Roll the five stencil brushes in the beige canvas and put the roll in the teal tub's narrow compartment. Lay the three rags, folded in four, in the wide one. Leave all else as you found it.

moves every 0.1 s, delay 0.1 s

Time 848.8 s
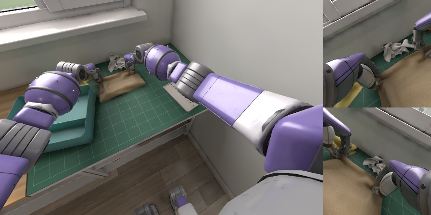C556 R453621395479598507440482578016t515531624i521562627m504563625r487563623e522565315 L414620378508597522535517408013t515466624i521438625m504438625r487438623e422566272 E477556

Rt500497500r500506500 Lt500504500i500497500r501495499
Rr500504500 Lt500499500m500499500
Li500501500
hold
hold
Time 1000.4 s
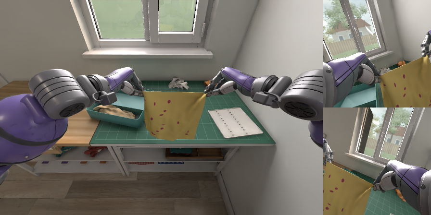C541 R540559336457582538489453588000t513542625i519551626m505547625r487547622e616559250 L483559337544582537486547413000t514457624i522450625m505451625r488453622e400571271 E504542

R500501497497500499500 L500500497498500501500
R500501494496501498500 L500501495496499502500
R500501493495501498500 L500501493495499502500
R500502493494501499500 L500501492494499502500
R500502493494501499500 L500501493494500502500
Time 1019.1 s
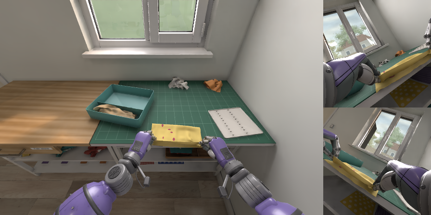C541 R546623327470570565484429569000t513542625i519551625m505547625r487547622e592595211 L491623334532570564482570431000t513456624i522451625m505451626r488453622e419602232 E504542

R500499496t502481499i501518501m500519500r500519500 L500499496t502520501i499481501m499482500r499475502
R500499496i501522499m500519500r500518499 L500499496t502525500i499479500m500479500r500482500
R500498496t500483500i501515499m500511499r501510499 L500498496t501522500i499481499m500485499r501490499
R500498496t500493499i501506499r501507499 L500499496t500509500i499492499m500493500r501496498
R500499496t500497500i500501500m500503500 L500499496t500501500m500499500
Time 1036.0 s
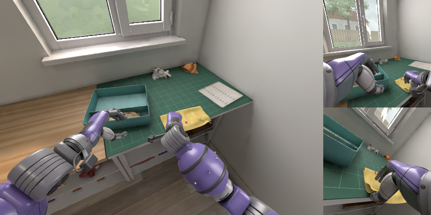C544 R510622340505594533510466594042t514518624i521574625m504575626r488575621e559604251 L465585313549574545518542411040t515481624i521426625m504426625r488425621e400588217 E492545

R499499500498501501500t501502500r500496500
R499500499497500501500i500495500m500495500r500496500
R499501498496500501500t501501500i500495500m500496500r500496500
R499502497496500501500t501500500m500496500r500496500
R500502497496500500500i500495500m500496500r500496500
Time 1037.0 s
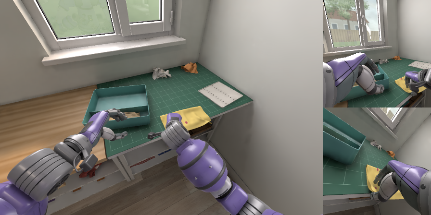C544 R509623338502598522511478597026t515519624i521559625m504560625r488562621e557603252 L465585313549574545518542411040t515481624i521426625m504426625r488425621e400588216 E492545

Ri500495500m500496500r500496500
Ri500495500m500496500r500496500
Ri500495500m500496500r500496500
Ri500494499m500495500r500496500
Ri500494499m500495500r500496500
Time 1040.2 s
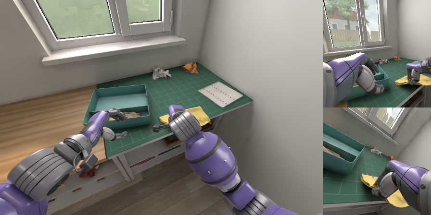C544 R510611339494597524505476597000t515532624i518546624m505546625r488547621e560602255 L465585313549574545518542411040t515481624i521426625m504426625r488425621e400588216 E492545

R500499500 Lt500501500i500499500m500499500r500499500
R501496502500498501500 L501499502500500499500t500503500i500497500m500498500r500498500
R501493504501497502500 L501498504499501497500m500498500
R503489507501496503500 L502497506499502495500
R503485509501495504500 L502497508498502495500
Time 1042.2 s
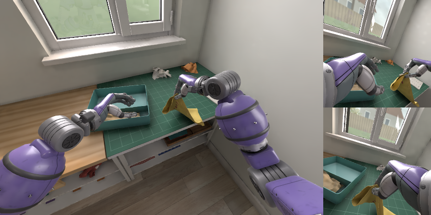C544 R514583355460590520480471593000t515532624i518546624m505546625r488547621e572590271 L471581332577554533526520406045t515483624i521423625m504423625r488423621e403588233 E492545

R504485509500495505500 L503503516497498492500
R503484510501495505500 L503502516497498492500
R503485510500496504500 L502502516496498492500
R504485510500496504500 L502502516496499492500
R504485510500496505500 L502502516497499492500
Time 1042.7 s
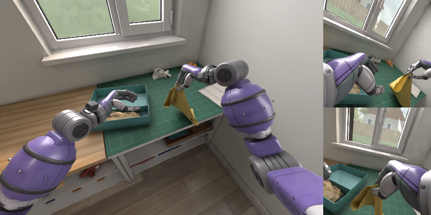C544 R515575360452586516475469592000t515532624i518546624m505546625r488547621e573586276 L472582341584544532531510405045t515483624i521423625m504423625r488423621e408590238 E492545

R504485510501495505500 L503503516497498492500
R503485509501495505500 L503503515497498493500
R503488508500497504500 L502502513497498494500
R502492506500498502500 L501501509498499496500
R500496503500499501500 L501500505
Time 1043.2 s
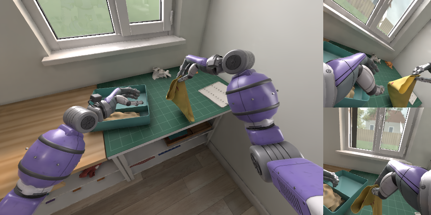C544 R517568365444582513471466589000t515532624i518546624m505546625r488547621e574582281 L474582348588535532534501406045t515483624i521423625m504423625r488423621e412591244 E492545

hold
hold
hold
hold
hold
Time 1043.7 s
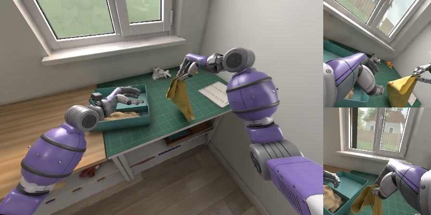C544 R517567365443581513471466589000t515532624i518546624m505546625r488547621e573581282 L474582349588534532534500406045t515483624i521423625m504423625r488423621e413591245 E492545

hold
hold
hold
hold
L502500499501498500500t500503500i500497500m500497500r500497500
L506501498501495500500t500505500i500494500m500494500r500494500
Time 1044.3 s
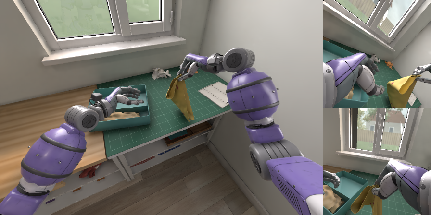C544 R517567365443581513471466589000t515532624i518546624m505546625r488547621e573581282 L474582349588535532534501406045t515483624i521423625m504423625r488423621e413591245 E492545

L510501496502492500500
L513501495503490500500
L513501495504489501500
L513501496504488501500
L514501496504488501500e536514487
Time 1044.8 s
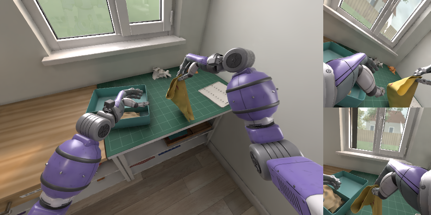C544 R517567365443581513471466589000t515532624i518546624m505546625r488547621e573581282 L479583348581533548549506413055t515488624i521418625m504418625r488417621e426599240 E492545

L514501495504489501500e530510488
L514501495504489501500e529509488
R500500500 L514502495504489500500e531508488
L514501496504488500500e531506489
L514501496504489501500e531504489
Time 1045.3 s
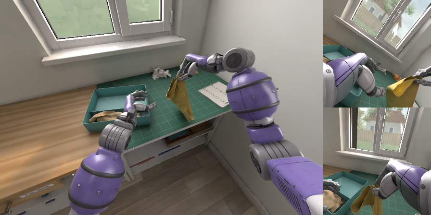C544 R517567365443581513471466589000t515532624i518546624m505546625r488547621e573581282 L486583346570530565565511425056t515488624i521417625m504417625r488417621e443605233 E492545

L513501496503489501500e532502489
L514501495503489501500e532501489
L514501495504488501500e531500490
L514502496504488501500e528499491
L514502496504488501500e527497493
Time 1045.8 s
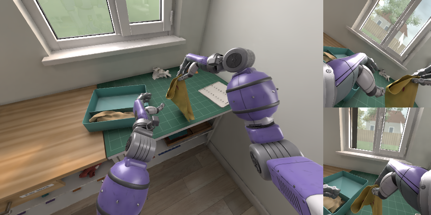C544 R517567365443581513471466589000t515532624i518546624m505546625r488547621e573581282 L492584344554526580579517441056t515488624i521417625m504417625r488417621e459606228 E492545

L514501497504489501500e522496496
L514502496504489501500e518497500
L514501497503489501500e513497504
L512502500503491501500e509497508
L510501502503493501500e507496510
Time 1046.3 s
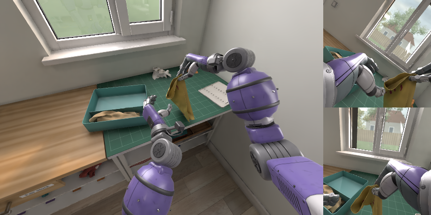C545 R518568365443581512470466589000t515532624i518546624m505546625r488547621e575582282 L501585342537521591589521459056t515488624i521417625m504417625r488417621e471605226 E492545

L508502505e502498511
L507501507e498498513
L505503509500499500500e496498514
L505503510e496497515
L505504511e496498515
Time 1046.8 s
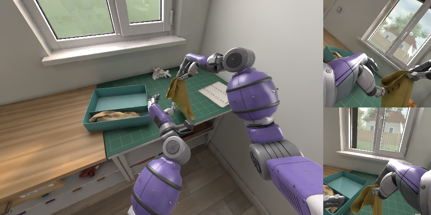C544 R517567365443581513471466589000t515532624i518546624m505546625r488547621e573581282 L503585346532520593591523464056t515488624i521417625m504417625r488417621e470603233 E492545

L504503510e496498514
L505503510e496497514
L505502510e497496514
L505504511e497496514
L505504510e497496513
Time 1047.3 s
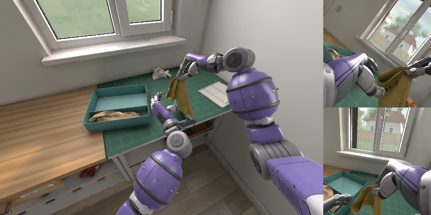C544 R517567365443581513471466589000t515532624i518546624m505546625r488547621e573581282 L505587351532520593591523464056t515488624i521417625m504417625r488417621e469602240 E492545

L505503510e498495513
L504502510e498495513
L504502508e497496512
L503502505e496497509
L501501503
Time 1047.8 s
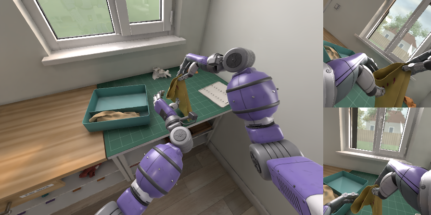C544 R517567365443581513471466589000t515532624i518546624m505546625r488547621e573581282 L508588356532520593591523464056t515488624i521417625m504417625r488417621e467599247 E492545

hold
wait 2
Lt500498500i500501500m500501500
L501500500t500494500i500505500m500505500r500505500
L501500501e495498505
L501500502i500505500m500505500r500505500e493497508
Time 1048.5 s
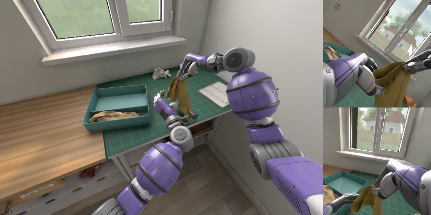C544 R517567365443581513471466589000t515532624i518546624m505546625r488547621e573581282 L508588357532520593591523464049t515485624i521420625m504420625r488420621e467599249 E492545

R500500500 L500499502t500496500i500505500m500505500r500505500e493498508
L500500502m500505500r500505500e494498506
Lt500497500i500504500m500505500r500505500e495498506
Lt500497500i500504500m500505500r500505500
Lt500497500i500504500m500505500r500505500
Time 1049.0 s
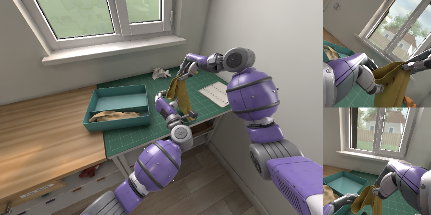C544 R517567365443581513471466589000t515532624i518546624m505546625r488547621e573581282 L508588358532520593591523464037t515480624i521427625m504428625r488427621e464597253 E492545

Lt500497500i500504500m500505500r500504500
Lt500497500i500504500m500505500r500504500
Lt500497500i500504500m500505500r500504500
Lt500497500i500504500m500505500r500504500
Lt500496500i500504500m500505500r500504500
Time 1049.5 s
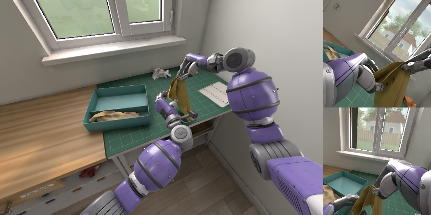C544 R517567365443581513471466589000t515532624i518546624m505546625r488547621e573581282 L508588358532520593591523464026t515476624i521433625m504436625r488434621e464597253 E492545

Li500504500m500505500r500504500
Lt500496500i500504500m500505500r500504500
Lt500496500i500504500m500505500r500504500
Lt500496500i500504500m500505500r500504500
Lt500496500i500504500m500505500r500504500
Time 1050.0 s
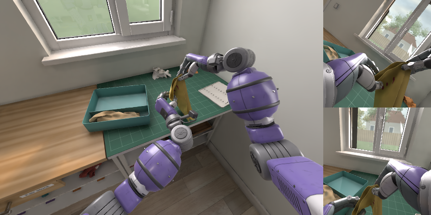C544 R517567365443581513471466589000t515532624i518546624m505546625r488547621e573581282 L508588358532520593591523464013t515470624i521440625m504444626r488440621e464597253 E492545

Lt500496500i500504500m500506499r500505500
Lt500496500i500504500m500506499r500505500
Lt500496500i500504500m500505500r500505500
Lt500496500i500504500m500504500r500505500
Lt499496500i500505500r500505500
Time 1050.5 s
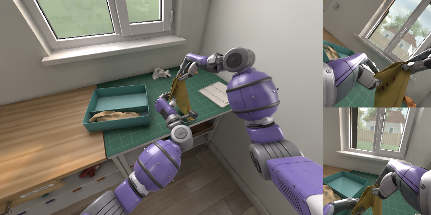C544 R517567365443581513471466589000t515532624i518546624m505546625r488547621e573581282 L508588358532520593591523464001t516464624i521445625m504452625r488448622e464597253 E492545

Lt499495500i500505500r500505500
Lt500494500i500506499
Lt500492499i500506498
Lt501488496i500508497m501504498
Lt502475490i499515494m501508496
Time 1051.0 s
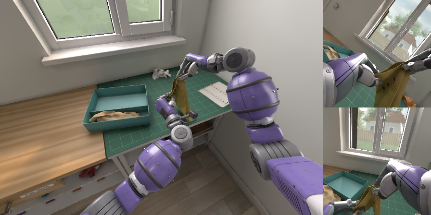C544 R517567365443581513471466589000t515532624i518546624m505546625r488547621e573581282 L508588358532520593591523464000t515464626i521449626m503451626r488453622e464597253 E492545

Lt504465482i497521490m501512493
Lt504463481i495522489
Lt504465482i494520490m501512493
L500500500
hold
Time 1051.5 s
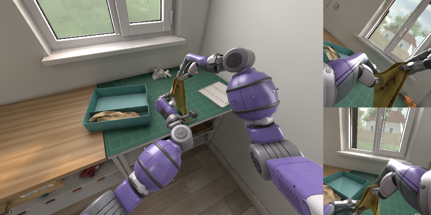C544 R517567365443581513471466589000t515532624i518546624m505546625r488547621e573581282 L508588358532520593591523464000t515461625i522450626m504452626r488453622e464597253 E492545

Li497522489
Lm503511494
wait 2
R500499499 L499498500499501501500
R499498499 L497496500498503502500e489499504
R498496498 L494493499498504504500e482499507
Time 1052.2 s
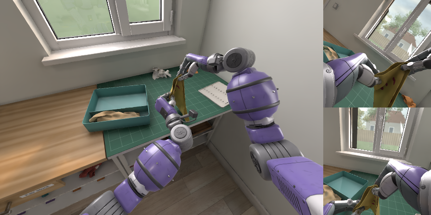C544 R517567365443581513471466589000t515532624i518546624m505546625r488547621e573581282 L508588358533521592590523463000t514461625i522449626m503452626r488453622e464597253 E492545

R496495498 L492490499497505506500e479499507
R496495497500501499500 L492489499496505507500e481500505
R497495497 L493488499496506507500
R497495497 L493488499496506506500
R497495498 L492488499497506506500
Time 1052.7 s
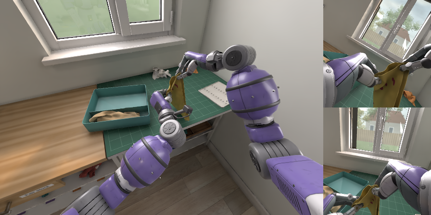C545 R517565364444582513471466589000t515532624i518546624m505546625r488547621e575581283 L506584357538530588583530454000t514461624i522449626m503452626r488453622e456598255 E492545

R497495498500501500500 L492488499497506506500
R497495498 L492488499496505506500
R497495497 L492488499496505507500
R497495497500501500500 L493489499497506507500
R496495497 L493489499496506506500
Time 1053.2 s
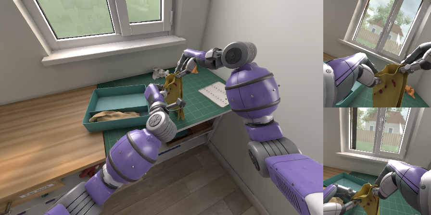C545 R515562362444582514472466590000t515532624i518546624m505546625r488547621e574581283 L502578356542540581575536444000t514461624i522449626m503452626r488453622e448596257 E492545

R496495497 L493488499496506506500
R497495498500501499500 L493488499496505507500
R497495498 L492489499497505507500
R496495497 L493488499497506506500
R496495497 L492488499496506506500
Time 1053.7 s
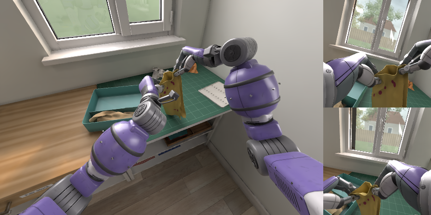C545 R513560361445582515473466590000t515532624i518546624m505546625r488547621e573580284 L498573355545551574564540434000t514460624i522449626m503452626r488453622e441593261 E492545

R497495497500501500500 L493488499496506506500e483487511
R497495498 L493489499496506507500
R497495498 L493489499496506507500
R497495497 L493488499496505506500e492491506
R497495497500501500500 L493488500496505506500e493491506
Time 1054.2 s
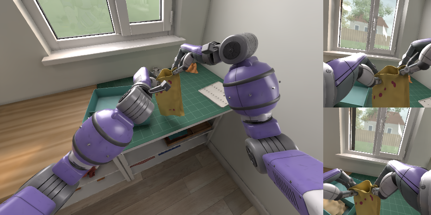C545 R512557360445582515474466590000t515532624i518546624m505546625r488547621e573579285 L495567354545561565552541425000t514460624i522449626m503452626r488453622e432587266 E492545

R496495497 L494489499496506506500
R496495498 L493489499496506507500
R496495498500501499500 L492489499496506507500
R497495497 L493488499497506506500
R497495497 L493488499497505506500
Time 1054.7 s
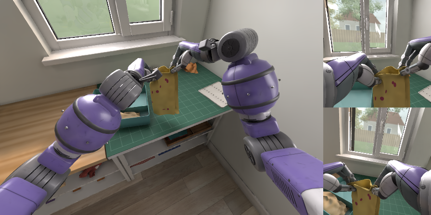C544 R508554359446583516476466591000t515532624i518546624m505546625r488547621e570578287 L490561354544570556538541417000t514460624i522449626m503452626r488453622e426580270 E492545

R497495497 L493489499496505506500
R497495498501501500500 L493489499496506507500
R497495498 L493489500496506507500
R497495497 L493488500496506506500
R497495497500501499500 L493488499496505506500
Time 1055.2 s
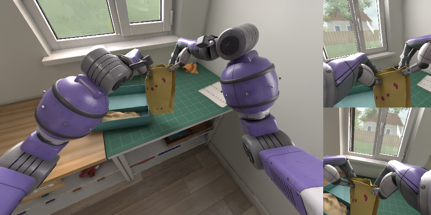C544 R507551357446583518477465591000t515532624i518546624m505546625r488547621e569577288 L486555353541579546525539412000t514460624i522449626m503452626r488453622e421572274 E492545

R497495498 L493489499496505506500
R497494498 L492488499496506507500
R497495498 L492489499496506507500
R498496498500501500500 L494490499497504505500
R499497498 L495493499498503503500
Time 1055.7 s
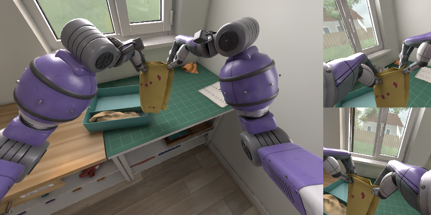C544 R505549356447583518477466591000t516532624i518546624m505546625r488547621e568576289 L483550352535586537512535407000t514460624i522449626m503452626r488453622e418564278 E492545

L497496500499502502500e495493501
hold
hold
hold
hold
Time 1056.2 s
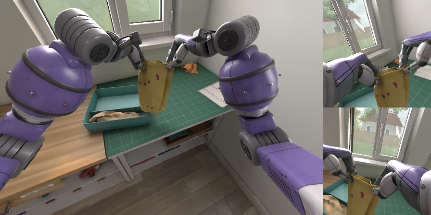C544 R504548356447583519478466591000t516532624i518546624m505546625r488547621e567575289 L482548352534587535509534406000t514460624i522449626m503452626r488453622e416561279 E492545

hold
hold
hold
hold
hold
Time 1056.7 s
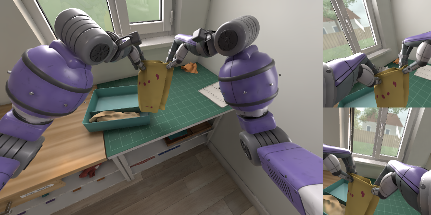C544 R504548356447583519478466591000t516532624i518546624m505546625r488547621e567575289 L482548352534587535509534406000t514460624i522449626m503452626r488453622e416561279 E492545

hold
hold
hold
hold
hold
